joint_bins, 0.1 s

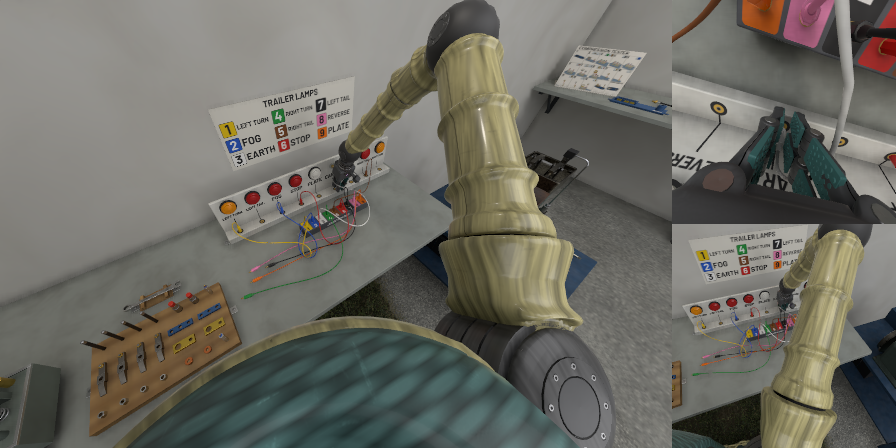R joints 121 28 9 89 -44 -17 9, 863 -411 66, 32 4 -94, -14 99 0, 11. Torso joints 701. Base. Head -26 49. Camera 120 -35 746, 59 -29 -75, -44 -90 0

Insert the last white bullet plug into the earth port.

126 129 129 127 128 129 128 0 128 128 128 128 128 128
